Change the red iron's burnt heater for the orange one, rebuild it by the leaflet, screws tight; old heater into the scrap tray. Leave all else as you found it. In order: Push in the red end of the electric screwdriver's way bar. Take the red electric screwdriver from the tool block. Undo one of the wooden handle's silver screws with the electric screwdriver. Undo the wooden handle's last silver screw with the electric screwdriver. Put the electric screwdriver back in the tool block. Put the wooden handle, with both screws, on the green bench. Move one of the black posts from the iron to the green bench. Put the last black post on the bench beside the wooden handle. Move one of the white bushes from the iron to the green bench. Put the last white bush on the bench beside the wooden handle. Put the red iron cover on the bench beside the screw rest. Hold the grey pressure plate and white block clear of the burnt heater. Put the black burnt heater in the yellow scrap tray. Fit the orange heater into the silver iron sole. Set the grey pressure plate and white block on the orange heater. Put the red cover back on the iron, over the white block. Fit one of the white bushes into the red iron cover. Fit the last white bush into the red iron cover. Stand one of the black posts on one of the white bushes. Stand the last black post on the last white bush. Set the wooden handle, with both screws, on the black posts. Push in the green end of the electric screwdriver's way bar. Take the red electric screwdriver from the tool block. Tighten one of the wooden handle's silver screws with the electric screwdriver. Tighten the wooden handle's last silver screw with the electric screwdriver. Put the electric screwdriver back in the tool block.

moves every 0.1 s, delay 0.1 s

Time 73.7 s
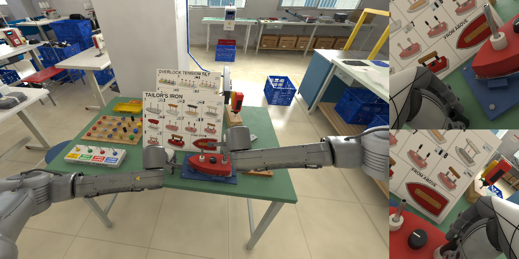C540 R536647374500600500514500599014t516535635i525566635m506565636r489544572e608571308 L474666370500600500486500401013t516466634i526437636m507437635r489453560e391606305 E508540

Ri500495500m500500499 Lt500500499i500499500m500499500
Ri500495500 Lt500502500i500498500m500497500
Rt500504499i500499499m500497499 L501499499t499506500i500493500m500492500r500501502
Rt501513497i499496498m500493498r500500497 Lt499509500i500488499m500489500r500502506
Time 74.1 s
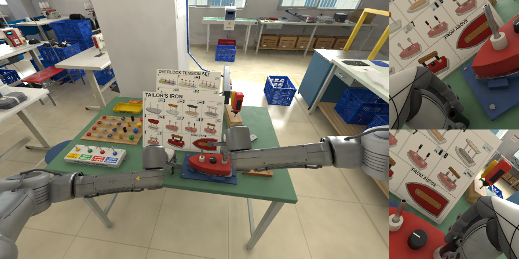C540 R536647374500600500514500599013t516533635i526562636m506563635r489544572e608571308 L474666370500600500486500401019t515469634i526434636m507433635r489453561e391606305 E508540

Rt502517495i498494497m500492497 Lt499506500r500503507
Rt502518494i498492497m500492496r500500497 L500499499t500502500i500495500r500502507
Rt501516494r500500497 Lr500501505
Rt501515495r500500497
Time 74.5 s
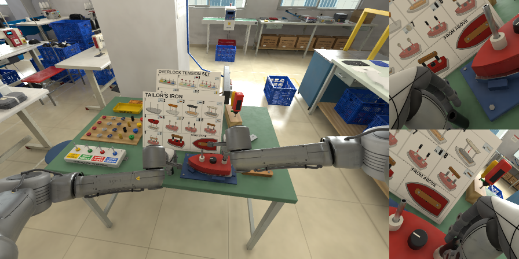C540 R536647374500600500514500599009t516536634i525562635m507562635r489544568e608571308 L474666370500600500486500401033t515474634i526424635m507425635r489457570e391606305 E508540

Rt501515495r500500497
Rt501515495r500501497 Lr500500501
Rt501515495r500501497
R501498498t501515495r500501497
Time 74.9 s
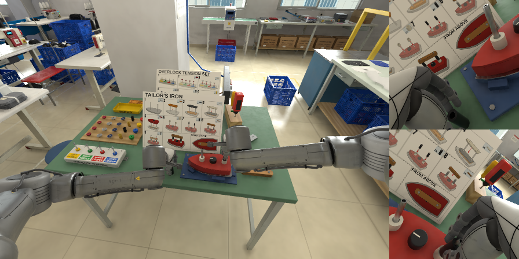C540 R536647374500600500514500599010t516536634i525562635m507562635r489545564e608571308 L474666370500600500486500401033t515474634i526425635m507425635r489457571e391606305 E508540

R501490498t501515495r500501497 L500493499
R500480499t501515495 L501485499t500502500i500498500m500498500e499491506
R500470499t501515495r500501499 L502476499e499487509
R501465499t501515495r500501499 L504469499e500486510
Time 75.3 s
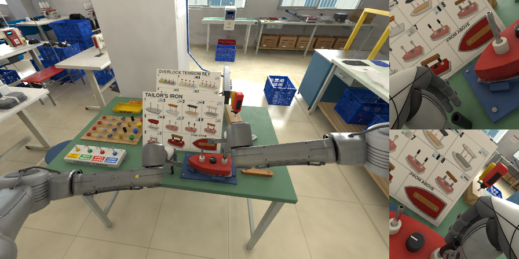C540 R536640374500600501514499599010t516536634i525562635m507562635r489546561e609567308 L475660370500600500486500401036t514475634i526423635m507423635r489457571e390603307 E508540

R502467497t501515495m499492496 L513466502e508487515
R505474495499500500500t501515495 L524466504e519489521
R511486492t501515495 L533465506e527490525
R517499486t500515495m500492497 L538464508e532489527
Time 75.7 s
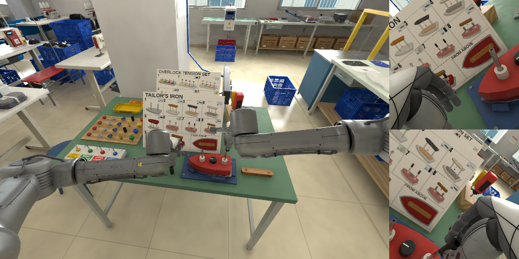C540 R537629373500600500514500599009t516536634i525562635m506562635r489547560e612560307 L482648372500600500486500401037t514476634i526423635m507423635r489457571e394599312 E508540

R526510479t500515495 L540464508e536488527
R533517473t500515495 L540466507e537488525
R535522471t500515495 L538475506e537491521
R534527472t500517495i498491497m500490496 L536486506e536496516
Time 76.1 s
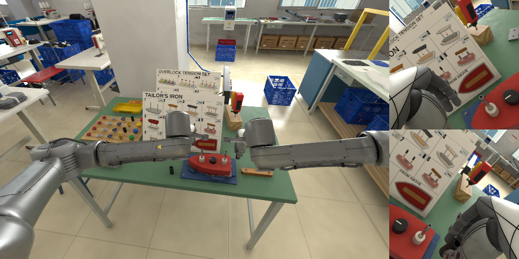C540 R551636362500600500514500599009t516536634i525562635m506562635r489547560e624562297 L500633376500600500486500401037t514476634i526423635m507423635r489457571e411593325 E508540

R529530476t500516495m500491496 L529495505e530499511
R523531480t500515495i499492497 L520501504
R516525486t500515495m499492496 L510502502
R510518490t500515495
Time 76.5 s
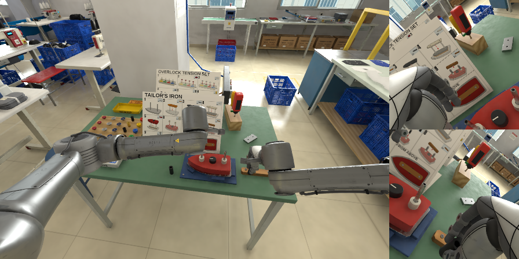C540 R561648354500600500514500599009t516536634i526561635m507562635r489547560e631569288 L510632378500600500486499401037t514476634i526423635m507423635r489457571e420593328 E508540

R505510494t500516495i498494498
Rt500515495
Rt500515495
Rt500515495i499493497
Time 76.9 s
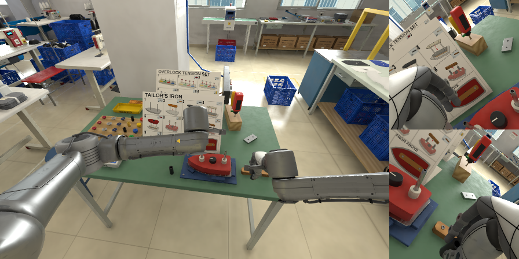C540 R563651353500600500514500599009t516536634i525561635m506561635r489547560e633571286 L510632378500600500486500401037t514476634i526423635m507423635r489457571e421593328 E508540

Rt500515495
Rt499515495
Rt499515495
R498499500t499515495 L498499499
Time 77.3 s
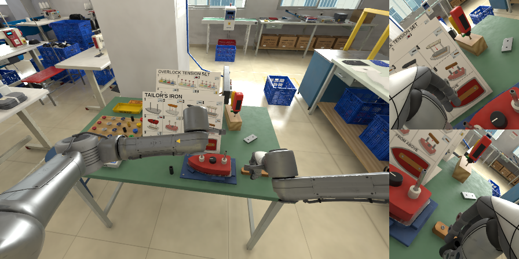C540 R563651353500600500514500599009t516536634i526561635m506561635r489547560e633571286 L510632378500600500486500401037t514476634i526423635m507423635r489457571e420593328 E508540

Rt499515495i498494498
Rt499515495
Rt499515495
Rt499515495i499493498
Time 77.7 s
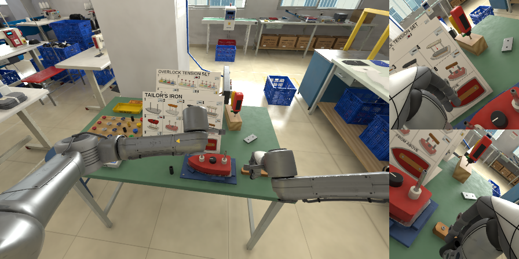C540 R562651353500600500514500599009t516536634i525562635m506561635r489547560e632571286 L510632378500600500486500401037t514476634i526423635m507423635r489457571e420593328 E508540

Rt499515495 L500503499
Rt499515495 L499513499
Rt499515495 L499523499
R499499499t499515495m500491496 L499532499
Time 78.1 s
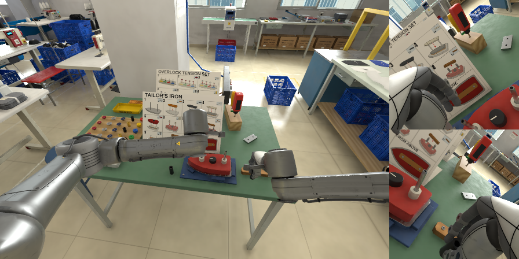C540 R562651353500600500514500599009t516536634i526561635m506561635r489547560e632571287 L509636378500600500486500401037t514476634i526423635m507423635r489457571e420595327 E508540

Rt499515495 L499537499e502516492
Rt499515495 L499534499
R499502499t498515495 L500527499t500498500i500503500m500502500
R499512499t498515495 L500519498t501496500i500505500m500504500
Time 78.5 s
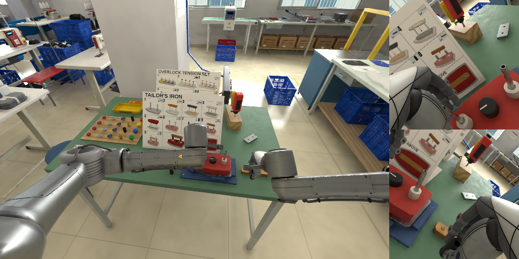C540 R562651353500600500514500599009t516536634i526561635m506561635r489547560e632571286 L510651378500600500486500401037t514476634i526423635m507423635r489457571e421601324 E508540

R500522499t498515495e495513502 L499512498i500505500
R500528499t498515495e494517501 L499505499t501496500i500505500m500504500
R499526499t498515495e494519500 Li500505500m500504500
R499520499t498516494m500491495e495515500 Lt500497500i500505500m500504500
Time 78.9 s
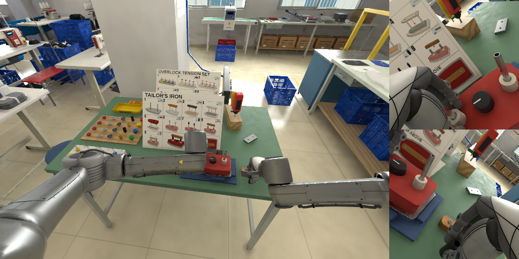C540 R562663353500600499514501599009t516536634i526561635m506561635r489547560e630578287 L510656378500600500486500401025t515471634i526430635m507429635r489457571e421605322 E508540

R500513499t499510497i499496498m500494497e497510500 Lt500497500i500505500m500504500
R499505499501500500500t500502500i500499500m500499500e498505500 Lt500497500i500505500m500504500
Rt500499500i500501500m500501500 Lt500497500i500505500m500504500
Lt500501500i500500499m500504500
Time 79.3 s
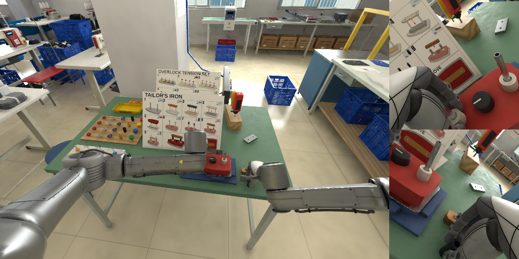C540 R562666353500600500514500599012t516534634i526562635m506563636r489547560e630581286 L510656378500600500486500401018t515469634i526435636m507433635r489457571e421605322 E508540

Ri500501500m500501500 Li499499499m500502500
Rt500499500i500501500m500501500 Lt501492498i499506498m500502498r500500499
Rt499496500i500504500m500504500 Lt501484496i498510498m500506497r500500497
Rt499492500i500511500m500510500r500498504 Lt501485496
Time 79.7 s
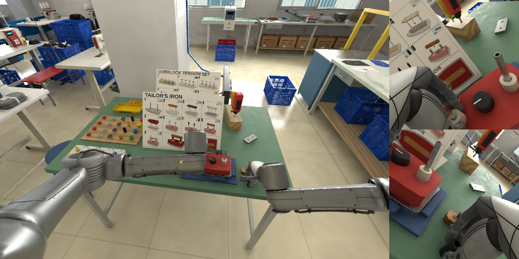C540 R562666353500600500514500599016t516533634i526564635m506565635r489547560e630581286 L510656378500600500486500401016t516468634i526436635m507434635r489457570e421605322 E508540

Rt499492500i500512500m500511500r500497507 Lt501484495i498509497m500507497r500500497
Rt499496500i500508500m500507500r500498508 Lt501484495i498510497r500500497
Rr500499506 Lt501484495m499508497r500500497
Rr500500504 Lt501483495r500500497
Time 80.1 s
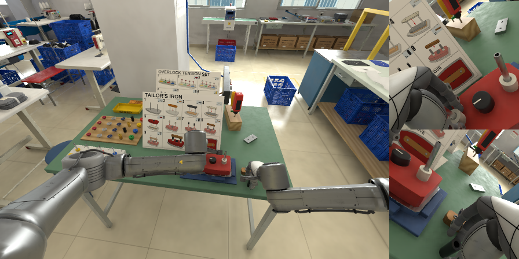C540 R562666353500600500514500599033t514526634i526575635m506575635r489544568e630581286 L510656378500600500486500401015t516467634i526436636m507435635r489456566e421605322 E508540

Lt501483495i498511496r500499497
Lt501482495r500499497
Rr500500501 L499495499t501482495r500499497
L499486499t501481494r500499498
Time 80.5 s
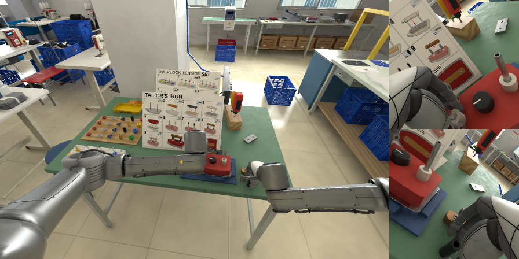C540 R562666353500600500514500599034t514526634i526576635m506575635r489544571e630581286 L510655378500600500486500401015t516467634i526437636m506435635r489455562e421604322 E508540

R499496498 L499476499t501480493i498512495m500509496
R499489498 L499468499t501480493r500498499
R499481499t500498500i500502500m500503500 L499465499t501480494e499482510
R498473500 L499465499t501480493i498511496e500481511
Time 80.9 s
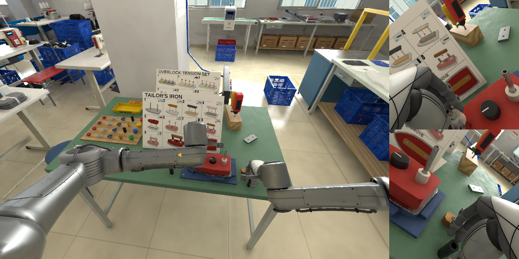C540 R562662353500600500514500599034t514525634i526576635m506576635r489544571e631578286 L510643378500600500486500401015t516467634i526437635m507435635r489453560e420599325 E508540

R494468504 L498467500t501480493e500483509
R486466510 L494475501t501480493
R478465516e484480522 L488485504t501480493i497511496
R472464520e479480526 L480498508t501480493
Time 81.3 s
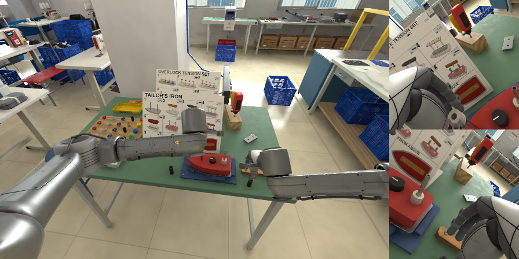C540 R558650356500600500514500599038t514524634i526578635m506578635r489544571e630572289 L508633379500600500486500401015t516467634i526437635m507435635r489453560e419594327 E508540

R470463522e477480526 L471508511t501480493i497512496
R469464522e474481526 L463516514t501479493
R469469521e475484523 L459520516t501479493m499510496
R471480521e472493522 L460525516t501478493i498513495
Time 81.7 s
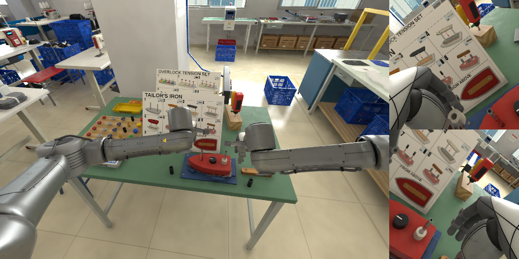C540 R546635366500600500514500599038t514524634i526578635m506578635r489544571e621563299 L495638384500600500486500401015t516467634i526437636m507435635r489453560e411593324 E508540

R475491519e475497518 L464528515t501478493
R481499514e480502513 L469528512t501478493
R488502509 L477526509t501478492
R495501503 L484520506t501478492
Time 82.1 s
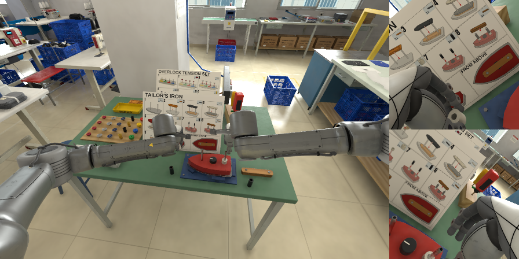C540 R537632374500600500514500599038t514524634i526578635m506578635r489544571e612561307 L481650391500600499486499401014t516467634i527438635m506435635r489453560e402596319 E508540

L491513502t501478492
Lt501478493
L500500499t501478493
Lt501478493
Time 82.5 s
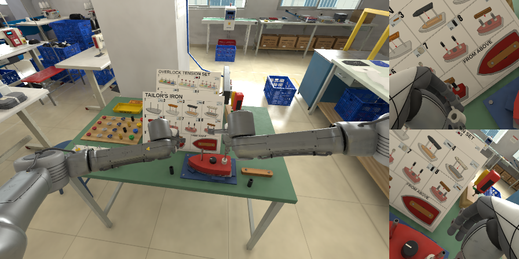C540 R536633374500600500514500599038t514524634i526578635m506578635r489544571e610562308 L477655393500600500486500401014t516467634i527438635m506435635r489453560e399598316 E508540

Lt501478492
Lt501478492
Lt501478492
R501499499 L502499498t501478493
Lt501478493
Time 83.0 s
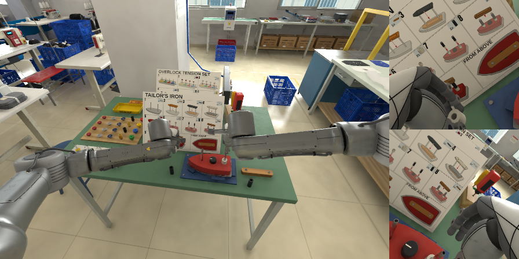C540 R536633374500600500514500599038t514524634i526578635m506578635r489544571e610562308 L477655393500600500486500401014t516467634i527437635m506435635r489453560e400598316 E508540

R501499498 Lt501478493
R501499498 Lt501478492m500509496
Lt501478492
R500500499 Lt500478492
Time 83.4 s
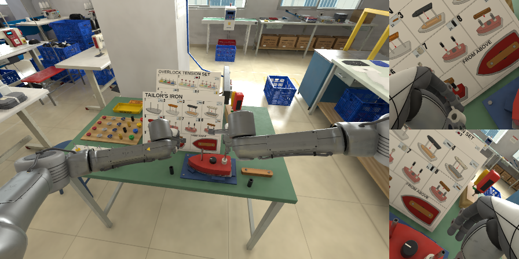C540 R536633374500600500514500599038t514524634i526578635m506578635r489544571e610562308 L478655392500600500486500401014t516467634i527437635m507435635r489453560e400598316 E508540

R500507499 L501506499t500478493i496513495
R500517499 L501517500t500478493
R501529499 L500525500t500478492
R501536499e495523499 L500528499t500478492
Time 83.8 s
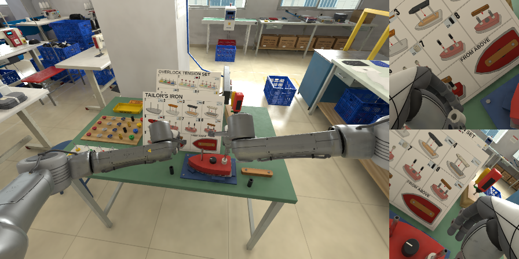C540 R536636374500600500514500599038t514524634i526578635m506578635r489544571e610565308 L478659393500600500486500401015t516467634i525437635m507435635r489453560e401600316 E508540

R500536499e494522499 L500524499t500478492
R500530499t500501500i500499500m500499500 L500517499t500481494i499512496m500508497
R500523498t501505500i500496500m500495500 L500508498t500492498i499505498m500503499
R501516498i500495500 Lt500501500i499500500m499500500
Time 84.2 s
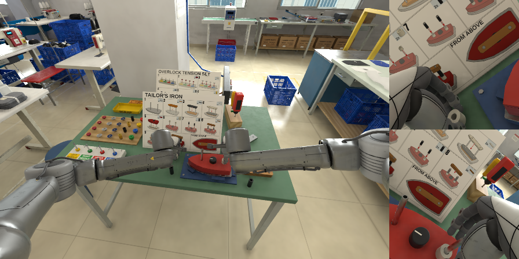C540 R536653374500600500514500599037t514525634i526577635m506577635r489544571e607576307 L478670393500600499486499401015t516467634i526437636m507435635r489453560e403606313 E508540

R501508498t501505500i500495500m500495500 L500498499i499499500m500499500
Rt501504500i500495500m500495500 Li500499500
Ri500495500m500495500 Lt500500499i500499500m500499500
Rt501503500i500495500m500495500 Lt500502500i500498500m500498500
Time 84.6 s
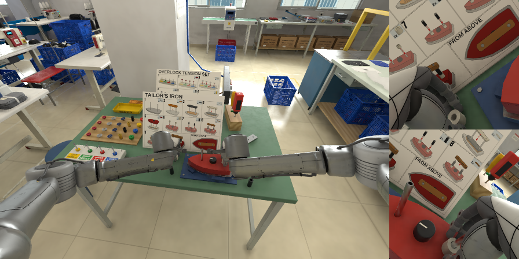C540 R536656374500600500514500599023t515531634i526570635m506570635r489544571e607578307 L478670393500600500486500401019t515469634i525435636m507433635r489453560e403606314 E508540

R500499499t501503500i500495500m500495500 L501493499t499505500i500493500m500493500r500501502e500495504
Rt501504500i499495500m500495500 L501486499t499508500i500488499m500491499r500502506e499491505
R500499499t500502499i499498499m500499499 L499478499t499506500i500490500m500492500r500503507e497489505
R500499499t501512497i499495498m500496498r500500498 L497472498t500499500i500498500m500499500r500502507e494487505
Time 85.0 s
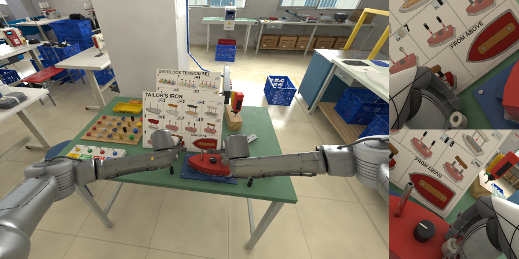C540 R536656374500600500514500599018t515532635i526566636m506566636r489544571e607578306 L478666393500600500486500401034t514475634i525426635m507425635r489455565e402603315 E508540

R500491499t502521493i498491497m500492496r500500497 L490470495t500500501i500499500m500499500r500501505e488485503
R500479499t502524491i498489496m500489495r500500497 L482469492t499504500i500496500m500496500e480482499
R500470499t502523492i498488496r500500497 L473469490500500500500t499508500i501491500m500491500e473479494
R500466499t502523492i498487495r500500497 L467467488t499507500m500492500
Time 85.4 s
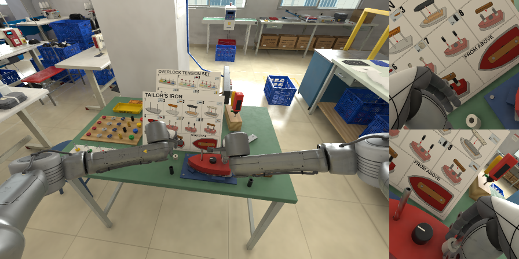C540 R536652374500600500514500599015t516534634i525566635m507565635r489544569e607575307 L473655391500600500486500401038t514477634i525423635m507423635r489457571e396597314 E508540

R500463499t502522492r500500497e503476503 L464466487
R500463499t502523492i498487496r500501497e504474502 L463466486
R503470500499498500500t502523492i498488496r500501497 L463466487
R507480501499496500500t501521493m499491496r500501497 L464466487
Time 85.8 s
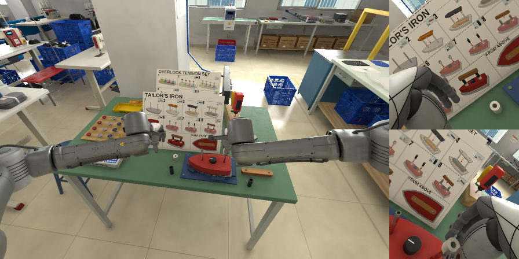C540 R536636374500600501514499599015t516534634i526566635m507565635r489544564e611563307 L457639386500600501486501401052t513483634i526415635m507415635r489457571e378584307 E508540

R513493504500492500500t501516495i498491497m499493497r500501497 L468469488
R519503506500487500500t501516495 L471471489
R524510507500484500500t501518494i498490497m500492497r500501499 L478478491
R525511508500482501500t501521493i498488496m500491496r500501499 L485485493
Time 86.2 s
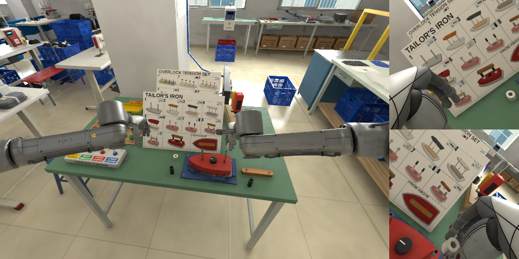C540 R542634377501600500499500600015t516534634i526566635m506565635r489546561e617561303 L443626381500600501486501401052t513483634i526415635m507415635r489457571e368573299 E508540

R526513509500482501500t502523492i498487496m500490496e515498489 L492491496
R527514508501482501500t501523492e513497490
R525514508501481500500t501522492i498487495
R523516507500481500500t501522492
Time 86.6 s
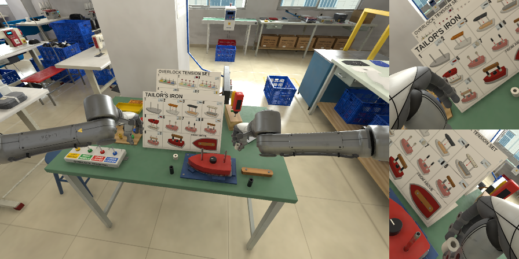C540 R553640381500600500472500596015t516535634i526566636m507565635r489546560e623559299 L440624380500600500486500401052t513483634i526415635m507415635r489457571e366570298 E508540

R521519506500482501500t501522492
R519521505500482501500t501522492
R516521504500483500500t501522492
R513519503500485500500t501522492
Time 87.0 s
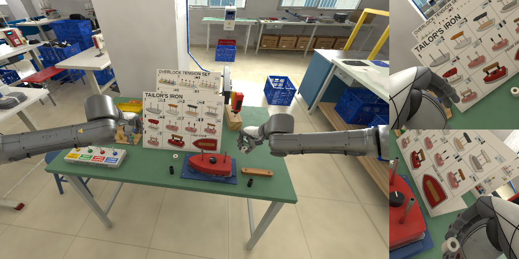C540 R560648383500600499449501586014t516535634i526565635m507565635r489546560e622558299 L440624380500600500486500401052t513483634i526415635m507415635r489457571e366570298 E508540

R510515503501489500500t501522492
R507509502501492500500t501522492
R504504500t501522492
Rt501522492
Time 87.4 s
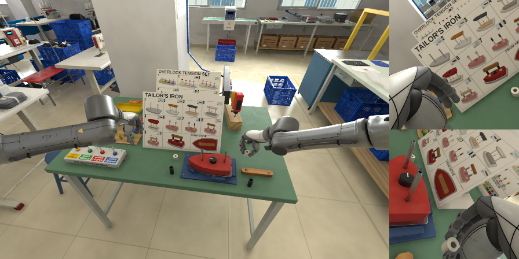C540 R565655385499600500434499575014t516535634i526565635m507565635r489546560e615551305 L440624380500600500486500401052t513483634i526415635m507415635r489457571e366570298 E508540

R500500496t501521493i498488496m499491496
Rt500515495i498491497m499493497
Rt500515495
Rt500516495
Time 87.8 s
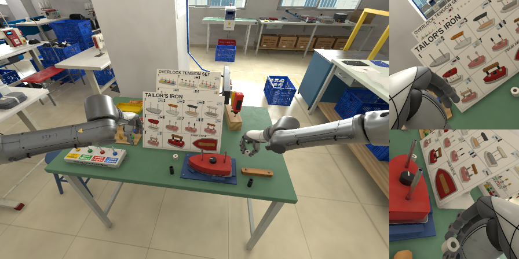C540 R565655385500600500434500575015t516534634i527566635m506565635r489546560e615551305 L440624380500600500486500401052t513483634i526415635m507415635r489457571e366570298 E508540

Rt500516495
Rt500516495
R499500496t500516495m500494497
Rt500516495
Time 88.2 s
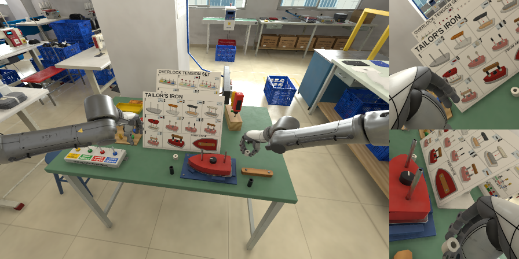C540 R565655385500600500434500575015t516534634i526566635m506565635r489546560e615551305 L440624380500600500486500401052t513483634i526415635m507415635r489457571e366570298 E508540

Rt500516495
R499499497t500516495
Rt500516495
R500503497t500516495
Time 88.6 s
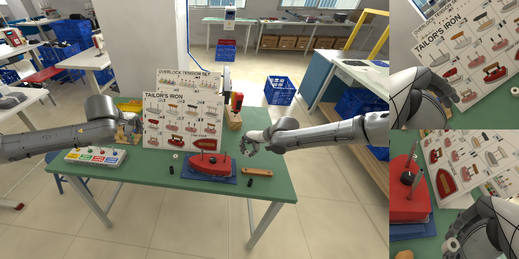C540 R565655385500600500434500575015t516534634i526566635m506565635r489546560e615551305 L440624380500600500486500401052t513483634i526415635m507415635r489457571e366570298 E508540

R500512497t500516495m500494498e498515501
R500521498t500516495e498523500
R501527498t500516495e494526503
R500527498t500516495e492522503
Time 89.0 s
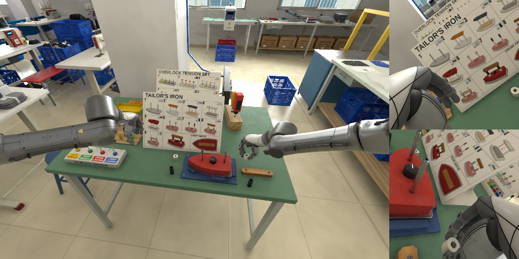C540 R565662385500600500434500575015t516534634i526566635m507565635r489546560e615556305 L440624380500600500486500401052t513483634i526415635m507415635r489457571e366570298 E508540

R500519498t500516495e493517503
R500512497t500509497i499494498m500496498e494511503
R500504498t500502500i500499500m500499500e496506502
Rt500499500i500501500m500501500e497504502
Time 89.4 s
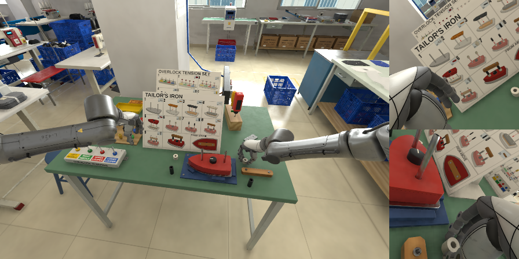C540 R565670385500600500434500575016t516534634i526566635m507565635r489546560e613563306 L440624380500600500486500401052t513483634i526415635m507415635r489457571e366570298 E508540

hold
Ri500501500m500501500
Rt500499500i500501500m500501500
Rt499496500i500504500m500504500
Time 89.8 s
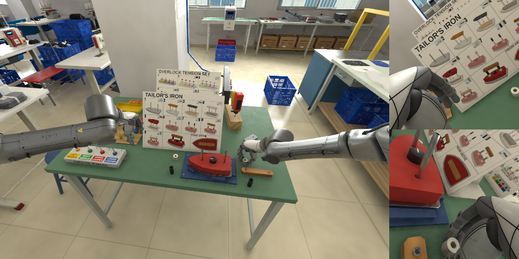C540 R565670385500600500434500575019t516532634i526568636m507567636r489546560e613564306 L440624380500600500486500401052t513483634i526415635m507415635r489457571e366570298 E508540

Rt499492500i500508500m500509500r500498504
Rt499492500i499509500m500510500r500497507
Rt499496500r500497507
Rr500499506
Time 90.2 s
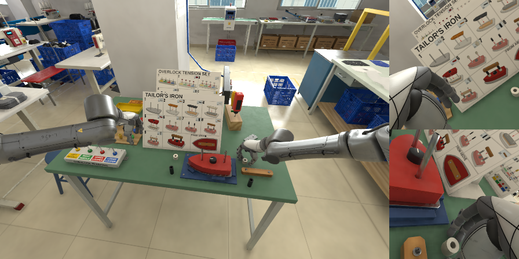C540 R565670385500600500434500575036t514524634i526576636m507576635r489544565e613564306 L440624380500600500486500401052t513483634i526415635m507415635r489457571e366570298 E508540

Rr500500504
hold
Rr500500502
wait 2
R500496497
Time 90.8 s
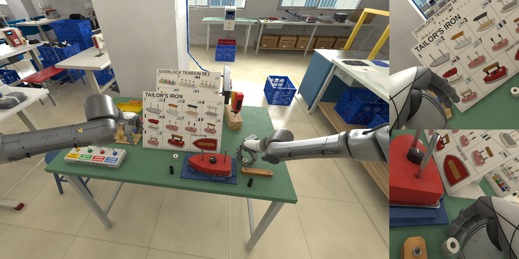C540 R565670385500600500434500575038t514524634i525578636m507578635r489543571e613564306 L440624380500600500486500401052t513483634i526415635m507415635r489457571e366570298 E508540

R500489497
R499480497t500497500i500503500m500503500
R497472496t499496500i500504500m500504500
R492468495500503500500
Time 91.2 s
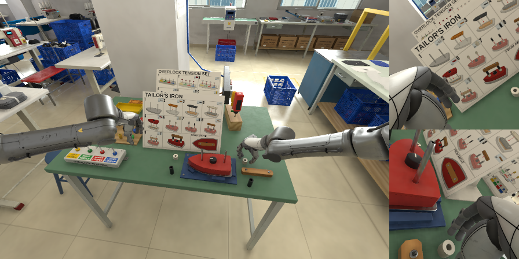C540 R565665385500600500434500575039t514523634i525579636m507579635r489543572e615561305 L440624380500600500486500401052t513483634i526415635m507415635r489457571e366570298 E508540

R483468493500509500500e516505487
R475469491499515500500t500499500
R472467492500518500500
R470466493501519500500
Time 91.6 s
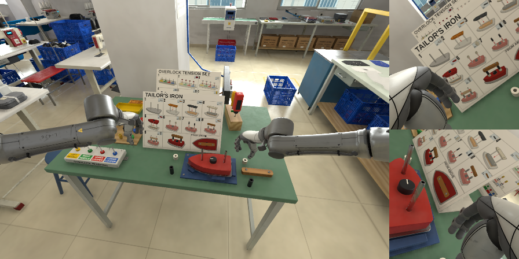C540 R559652383501600499444501583046t514520634i525582636m507582636r489543572e621561300 L440623380500600500486500401052t513483634i526415635m507415635r489457571e366570298 E508540

R469466492501519501500
R469467492500519501500
R469469492499519500500
R469473492499518500500e478493517
